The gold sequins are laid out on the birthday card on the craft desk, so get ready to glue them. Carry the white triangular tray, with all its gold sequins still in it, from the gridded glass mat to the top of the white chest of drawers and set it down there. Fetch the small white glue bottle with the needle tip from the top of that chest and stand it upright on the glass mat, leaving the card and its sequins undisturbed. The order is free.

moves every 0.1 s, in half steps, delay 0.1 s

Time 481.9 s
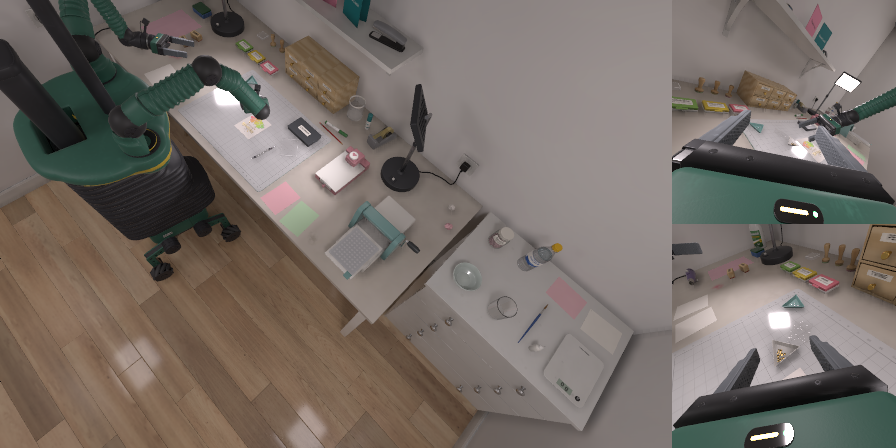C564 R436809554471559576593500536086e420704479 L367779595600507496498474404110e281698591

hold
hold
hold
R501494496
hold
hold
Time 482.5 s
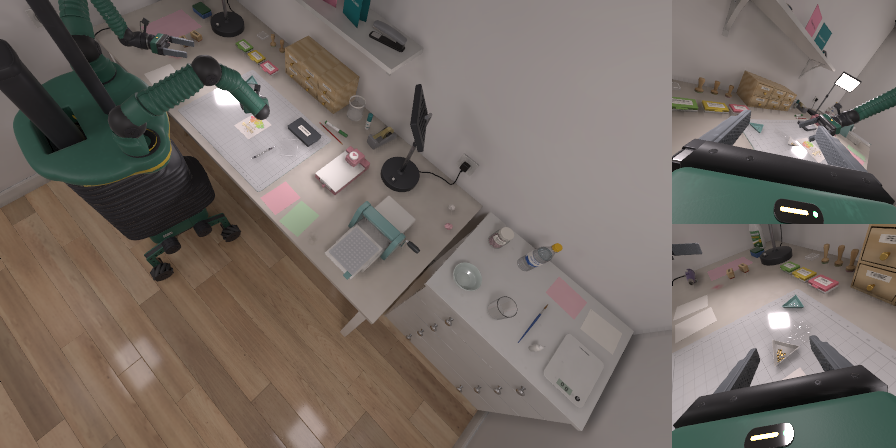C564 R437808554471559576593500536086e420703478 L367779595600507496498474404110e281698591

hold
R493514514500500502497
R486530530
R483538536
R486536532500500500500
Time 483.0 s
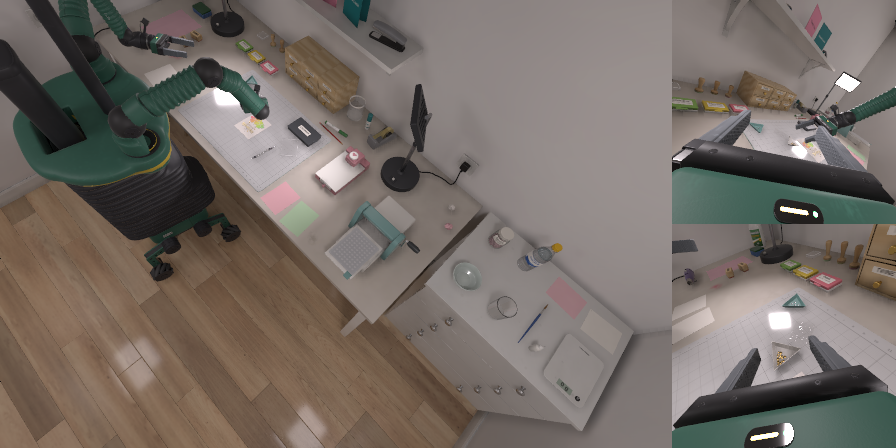C564 R434814559470558576593501536083e420709481 L367779595600507496498474404110e281698591

R490532522
R493528514
R495522507
R496516503
R498508500
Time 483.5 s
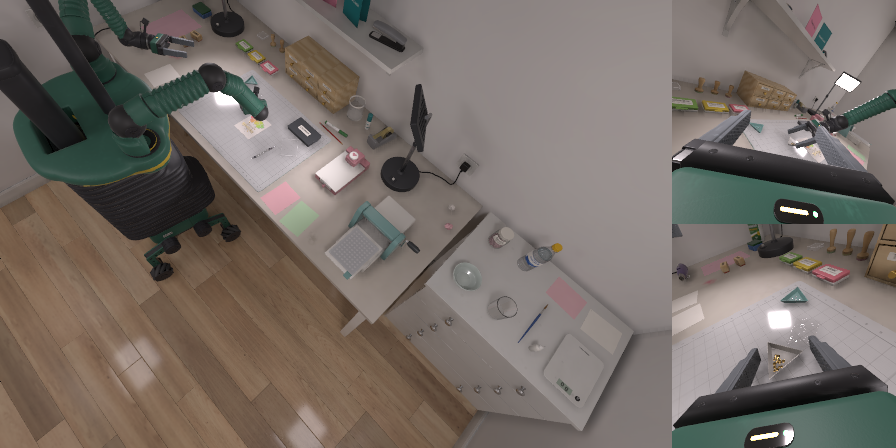C564 R433821563470558576593501536083e421715484 L367779595600507496498474404110e281698591

R500502498
hold
R501496496500500500470
hold
hold
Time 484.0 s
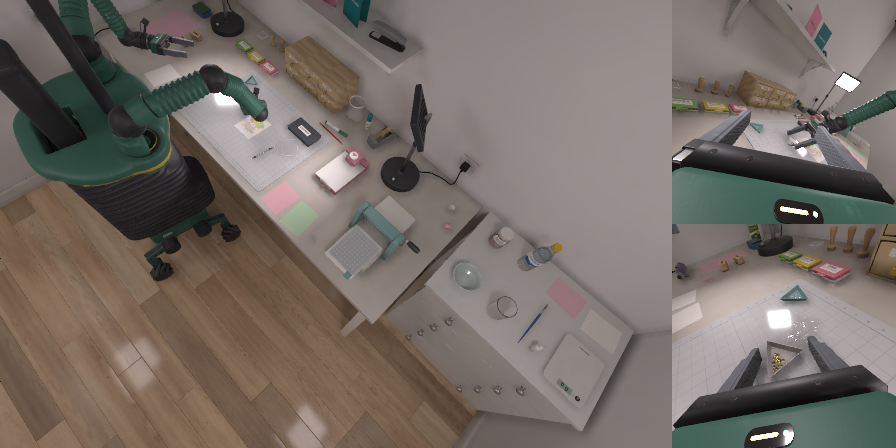C564 R433822563470558575593501536065e421716484 L367779595600507496498474404110e281698591

hold
hold
hold
hold
R500498498500500500490
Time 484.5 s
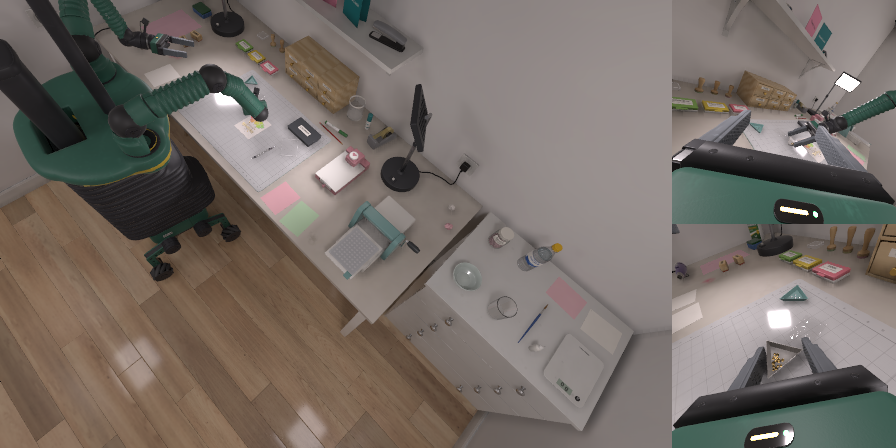C564 R433822563470558575593501536060e421716484 L367779595600507496498474404110e281698591

hold
hold
hold
hold
hold
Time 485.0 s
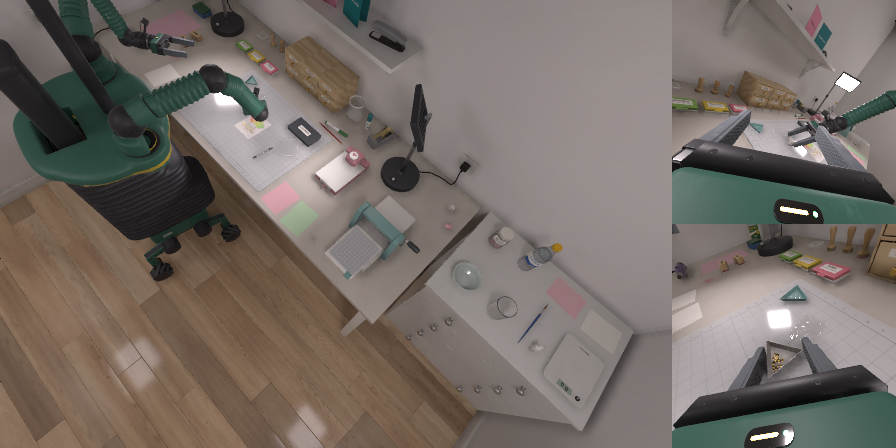C564 R433822563470558575593501536060e421716484 L367779595600507496498474404110e281698591

R500480498
R500460498e487466505
R500436498
R497420496500500500500
R503408487500508500500
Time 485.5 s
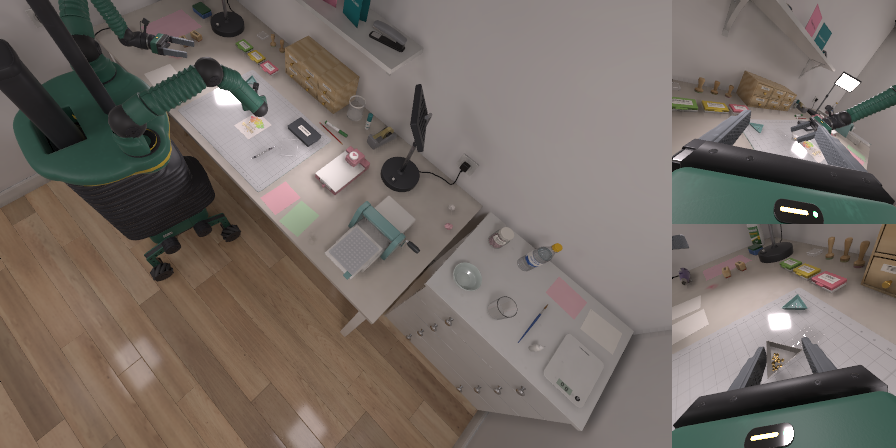C564 R433811563471559575593501536060e418706484 L367779595600507496498474404110e281698591

R510404478500516500500
R518410468502524500500
R522422459502532500500
R525430454500536500500
R525432452500536500500
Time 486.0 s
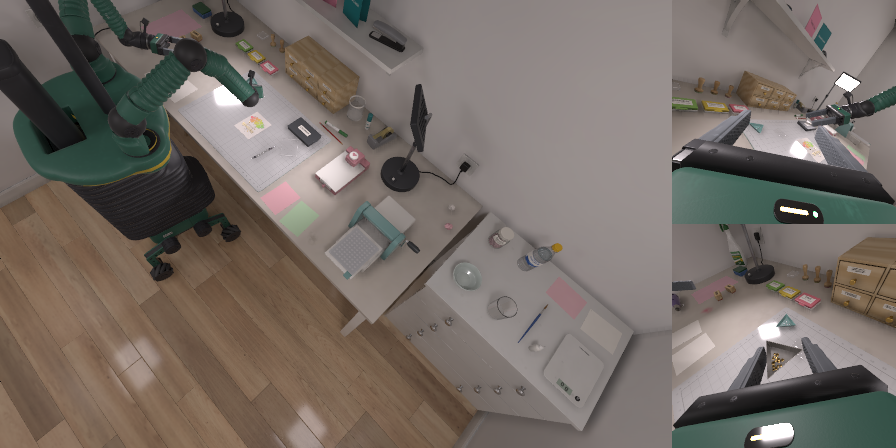C564 R438789555491559580599500512060e410684473 L367779595600507496498474404110e281698591

R525432452500536500500
R523432454500534500500
R524436456500534500500
R524440458500532500500
R520446461500528500500
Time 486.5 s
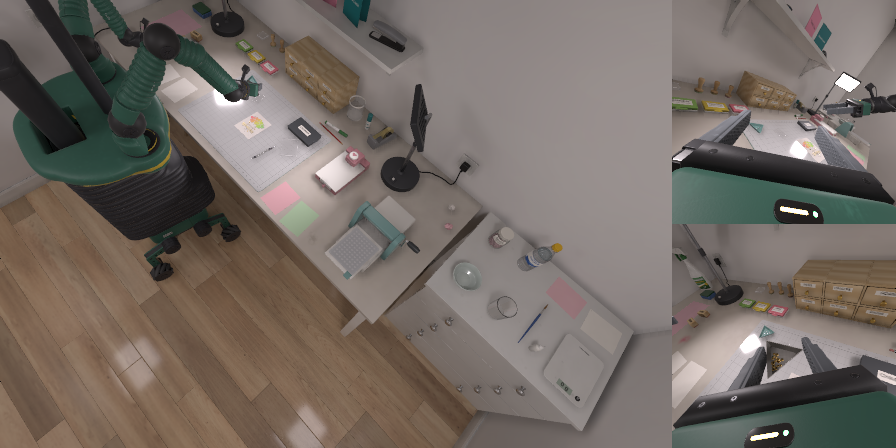C564 R443774544514559580598500483060e399670465 L367779595600507496498474404110e281699591

R517452466500524500500
R514460470500522500500
R511468475500518500500
hold
R503492493
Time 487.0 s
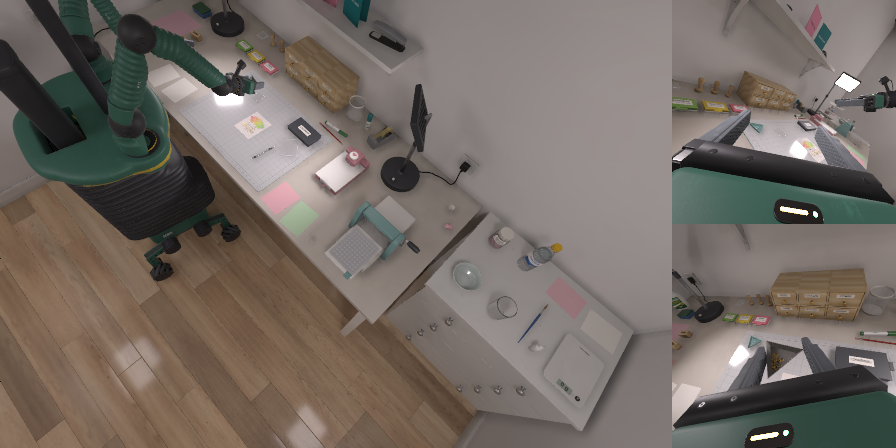C564 R447763537530559575593500463060e387662459 L366779595600507496498474404110e281698591

R502496498500500500500
hold
hold
hold
B500498500
B500495500
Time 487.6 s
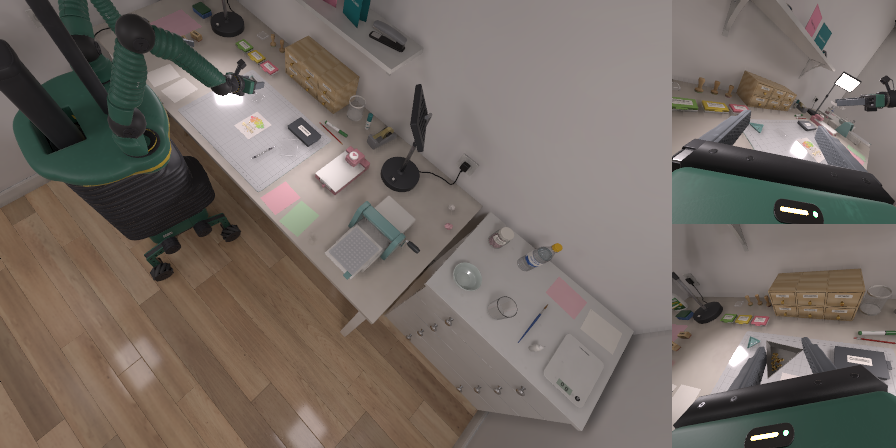C564 R447763537530559575593500463060e387662459 L367779595600507496498474404110e281698591

B500491501
B500487501
B500484501
B500480501
B499476501
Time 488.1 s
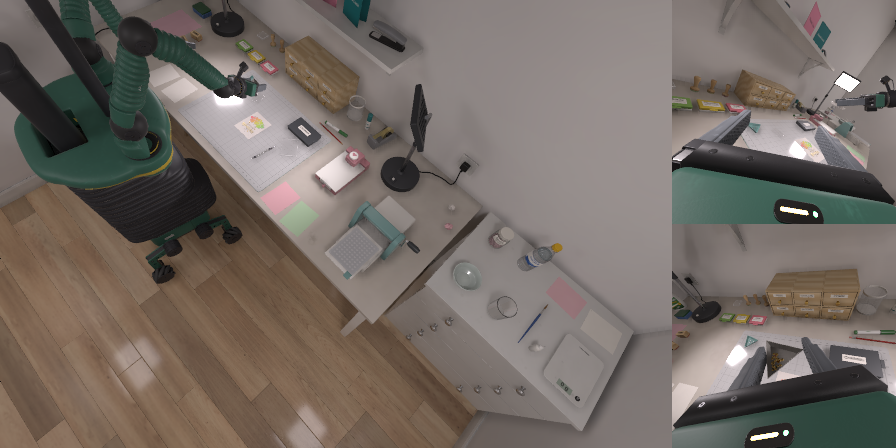C564 R450763533530559575593500464060e390662455 L369779591600507496498473404110e284698587

B499473502
B500470502
B500467502
B499463502
B499460502
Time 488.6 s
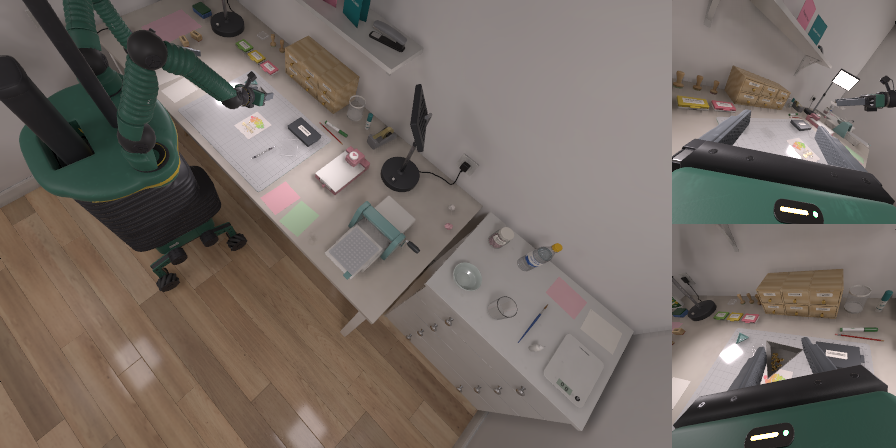C564 R459763521529559575593500464060e399662442 L378779579600507497499474404110e293698574

B500457503
L501496494 B500454503
B499450503
B499448503
B499446503
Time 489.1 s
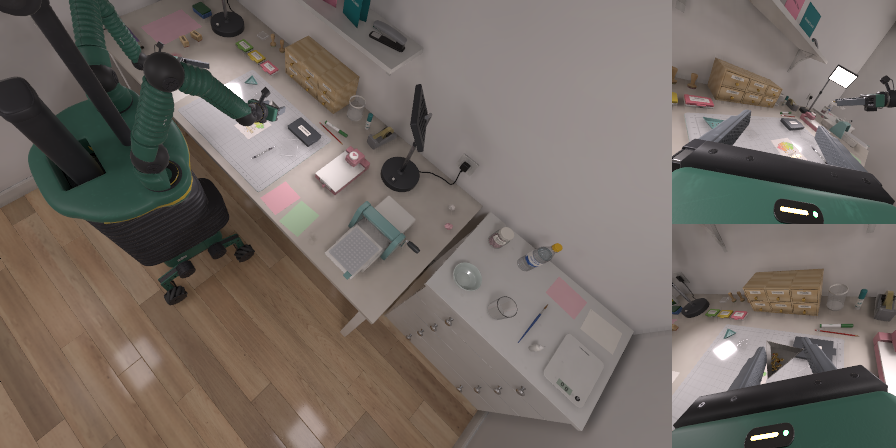C564 R475763501528559576594500465060e418662419 L393780557600507498500473404110e309698549

B499443503
B499440503
B499438504
B499437504
B500435504
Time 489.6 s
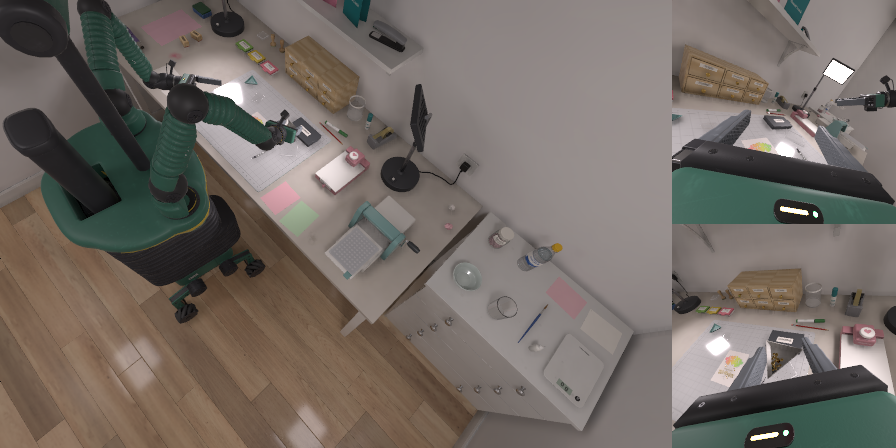C564 R492763479527559576594500466060e434662399 L409779535600507499501473404110e324698528

B500433504
B499431504
B499430504
B499428504
B499427504
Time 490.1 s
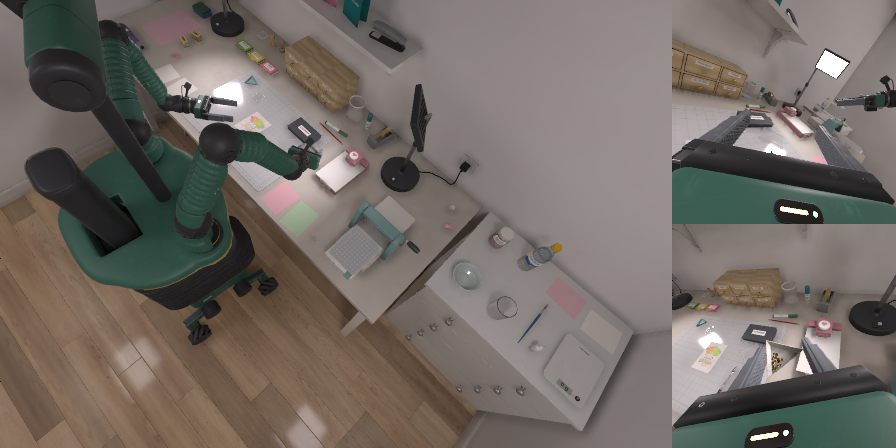C564 R514763451526559577595500468060e457662371 L430779506600507501503474404110e345698498

B499427504
B499426505
B499425505
B499425504
B499425504
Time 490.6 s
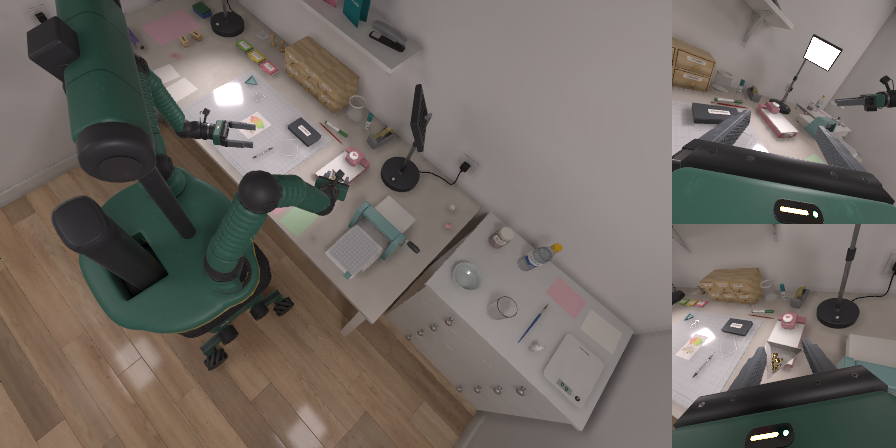C564 R541763419525559577595500470060e488662334 L456779472600507503504474404110e374698459

B499425505
B499425505
B499425504
B499426504
B499427504
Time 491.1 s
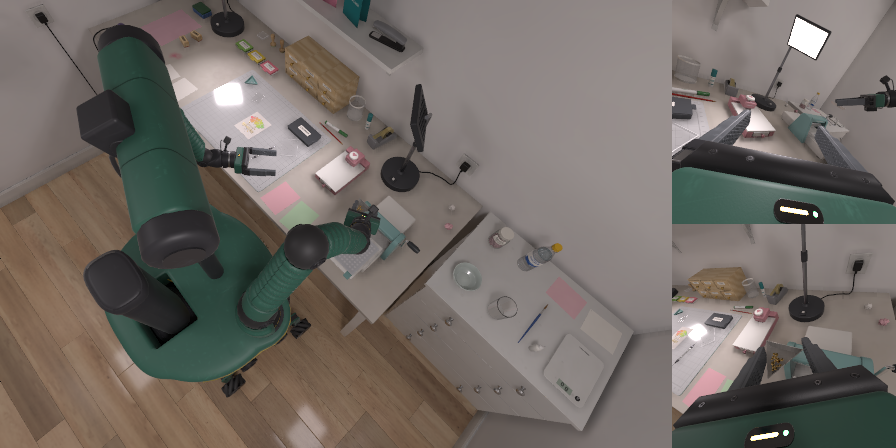C564 R566763389523559577596500471060e515662303 L481779440600507504506474404110e398698426

B499428504
B499429504
B500430504
B500432504
B499433504
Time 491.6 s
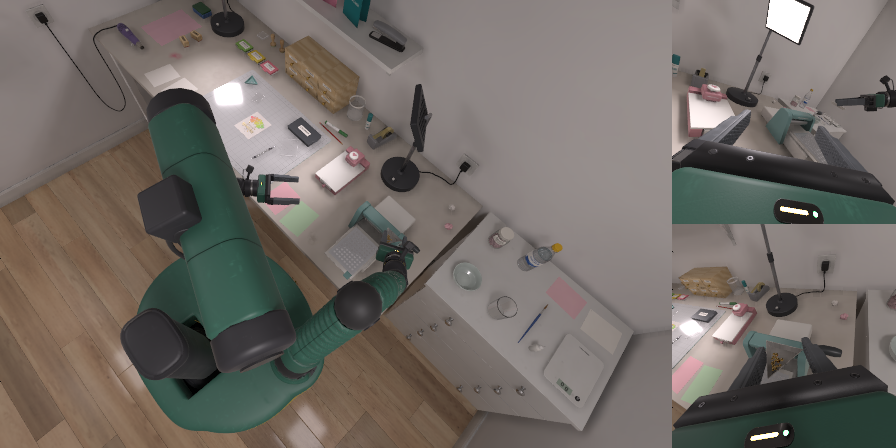C564 R588763364522559578596500473060e535662280 L502779414600507506507474404110e418699402

B499435504
B499437504
B499439504
B499441504
B499444503
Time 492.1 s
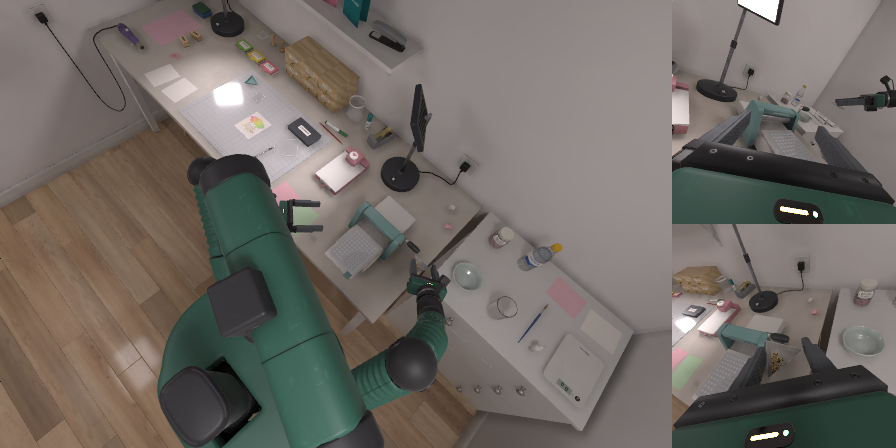C564 R611763339521559578597500474060e559662255 L524779388599507507509474404110e439699374

B500446503
B500449503
B499452503
B499454503
B499457502
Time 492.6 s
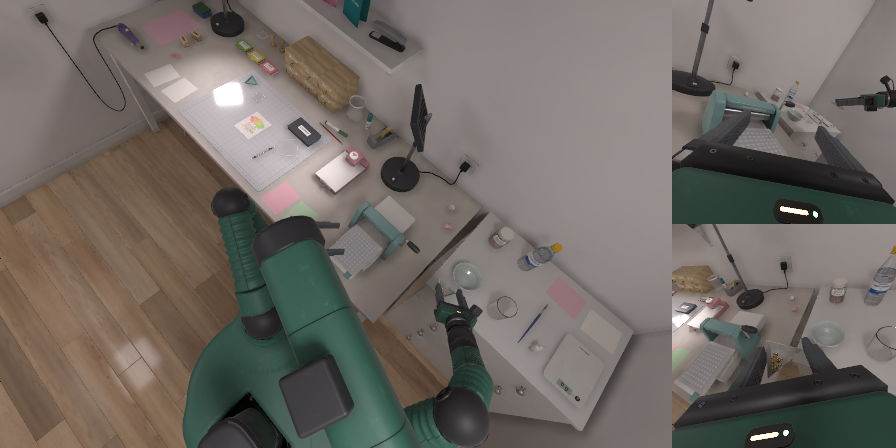C564 R632763317520559578597500475060e582662231 L544779365599507509510474404110e461699349

B499461502
B500464502
B500467502
B500470502
B500474502
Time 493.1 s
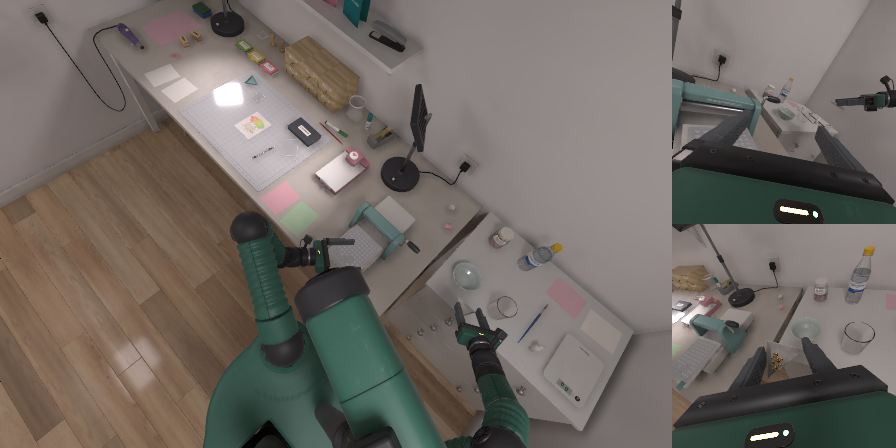C564 R645763303519559579597500476060e596662217 L557779350599507509511474404110e473699334

B499478501
B499481501
B500484501
B500488501
B500492500
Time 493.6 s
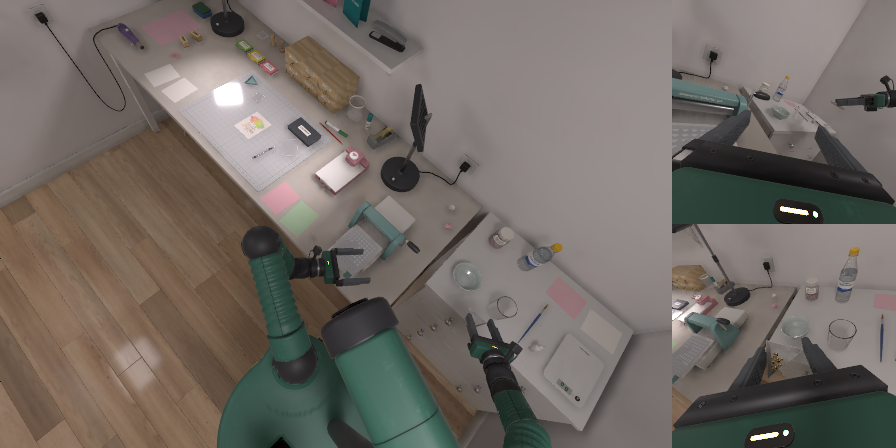C564 R652763296519559579597500477060e602662211 L563779343599507510511474404110e479699327

hold
L496498501
hold
hold
hold
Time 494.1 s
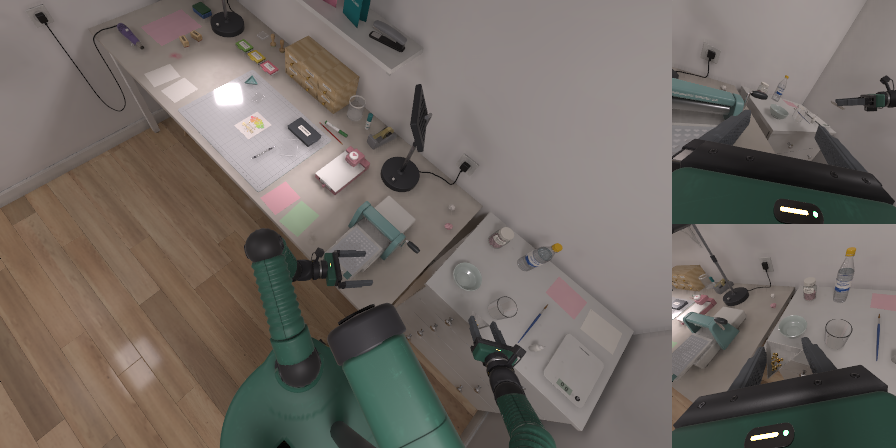C564 R653763295519559579597500477060e603662209 L565779342599507510511474404110e481699326

hold
hold
R519514494500502500500
R537532492500504500500
R557548490500508500500
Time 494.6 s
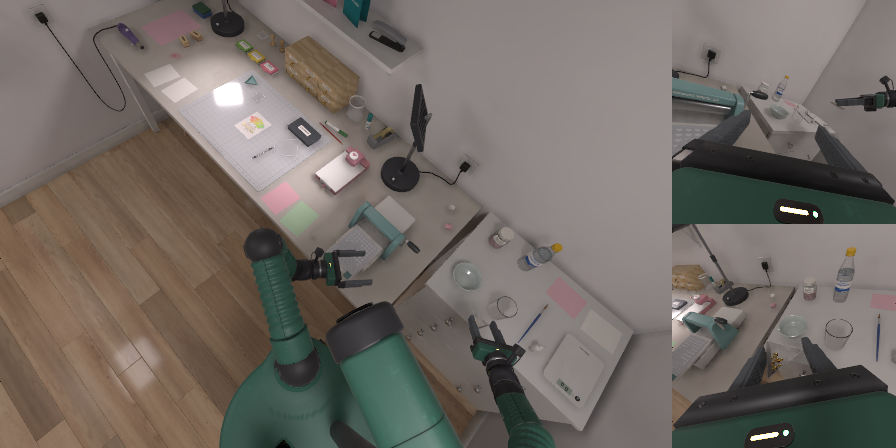C564 R654764295520559578597500476060e605662210 L564779342599507510511474404110e481699326

R569558490500510500500
R575564488502510500500
R579566486502510500500
R579566486500510500500
R579566486500512500500
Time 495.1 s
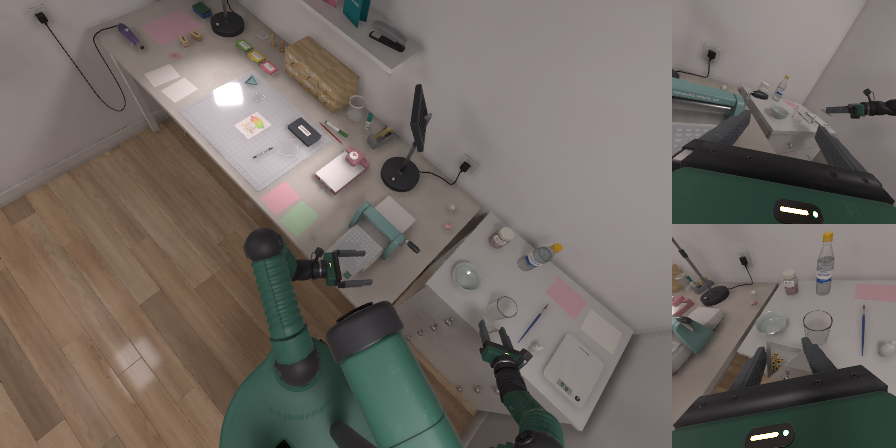C564 R674782293525559577595500469060e623677218 L565779342599507510511474404110e480698326

R577566488500512498500
R577566488502512498500
R577564488502510500500
R575564488500510500500
R566560492500510498500
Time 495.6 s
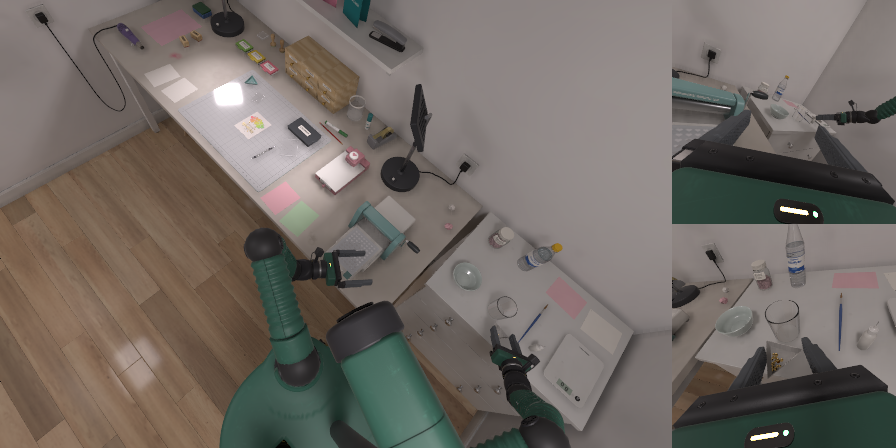C564 R692799291531558575592501461060e635692221 L565779342599507510511474404110e480698326

R556556496500508498500
R538548504500506500500
R522542510
R510532510
R503524505
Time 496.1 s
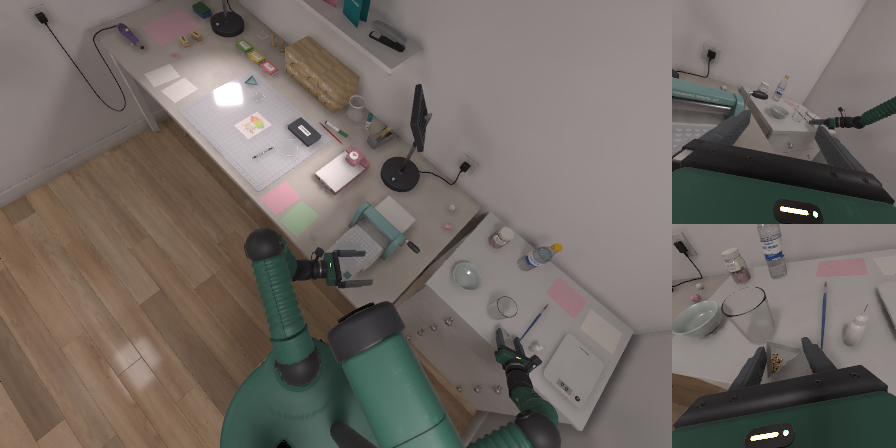C564 R705815292535559573590501456060e642710223 L565779342599507510511474404110e480698326

R500518502
R500512498
R500504498
R500500498500500500518
hold
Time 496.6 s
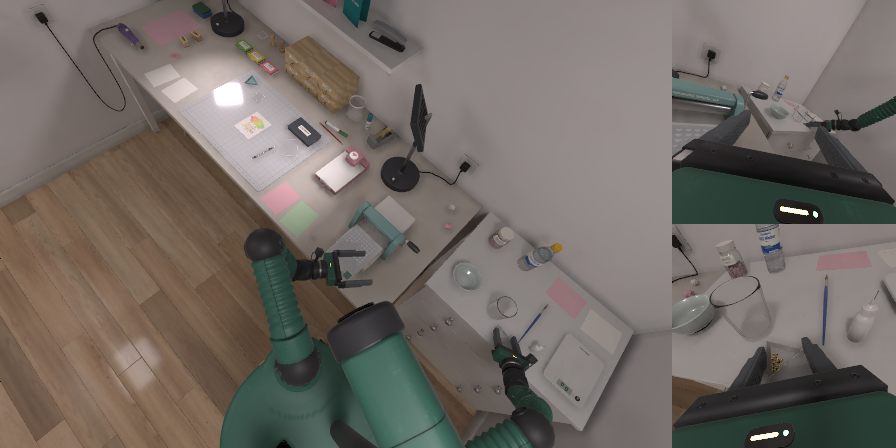C564 R705819292535559573590500456062e643713224 L565779342599507510511474404110e480698326

hold
R500496498
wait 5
R498496498
hold
hold
hold
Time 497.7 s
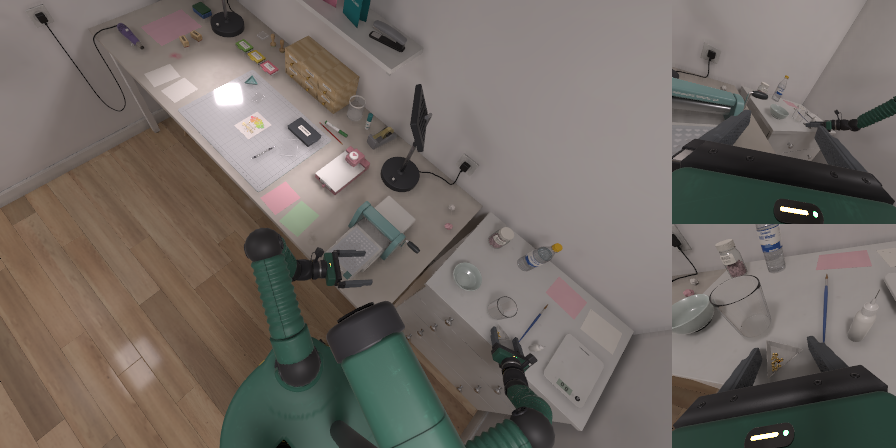C564 R705819292535559573590500456078e643713224 L565779342599507510511474404110e480698326

R499474496
R502452491502502500493
R519444472502508498500
R536450449504512497493
R548464435505516497500
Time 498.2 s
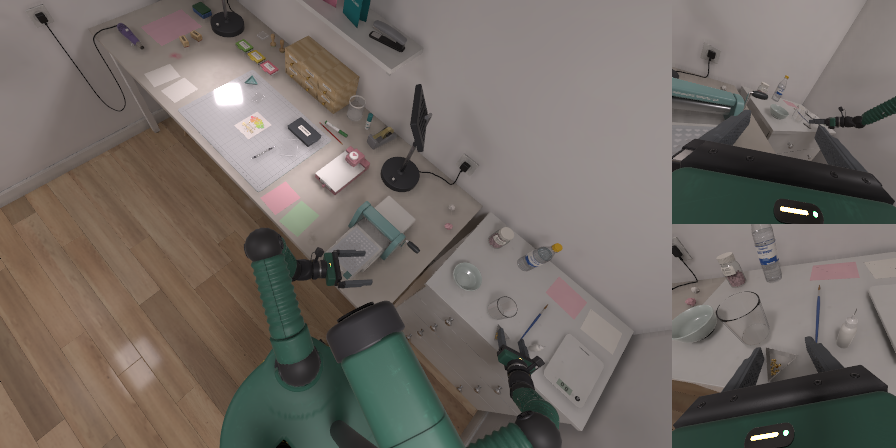C564 R709809287540557572587500452064e642705220 L564779342599507510511474404110e480699326

R550480428505518497495
R548488435505516497500e507500482
R541490442504514497496
R534490450504512497500
R526490460504510497500
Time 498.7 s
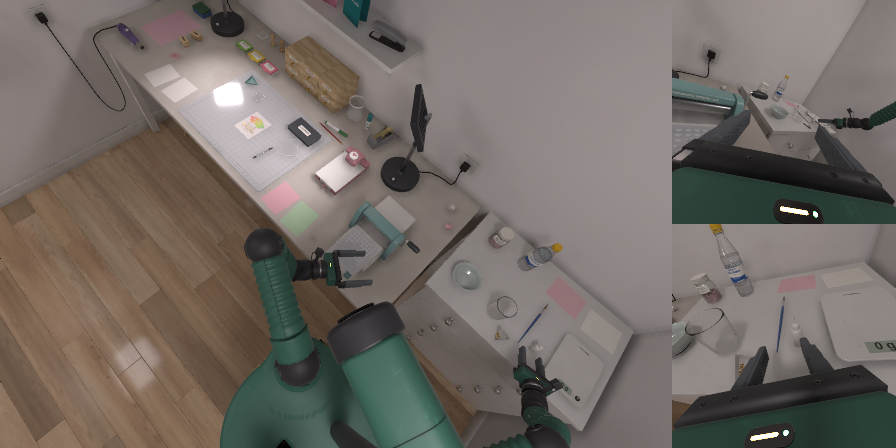C564 R720806272550554568581500441055e643704216 L565779342599507510511474404110e480699326

R515494474
hold
hold
hold
hold
R512508516500502500491
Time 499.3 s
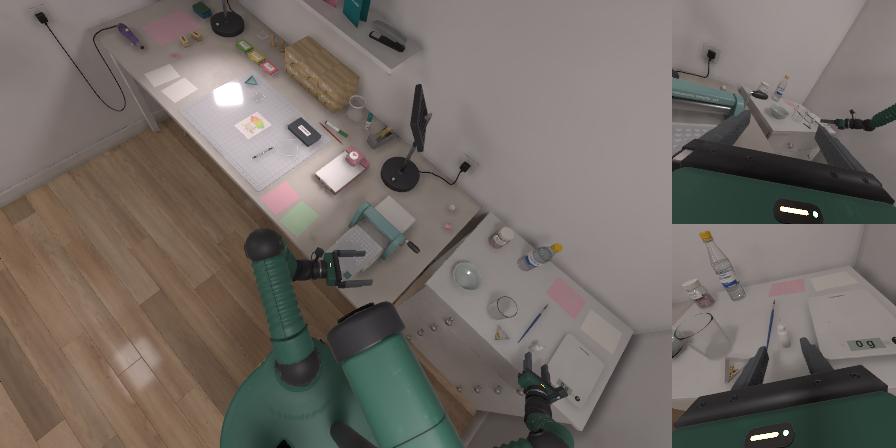C564 R723805268553553567579500438055e644704213 L565779342599507510511474404110e480698326

R525518532
R531524539
R532524536500500500500
R527520533
R520514526
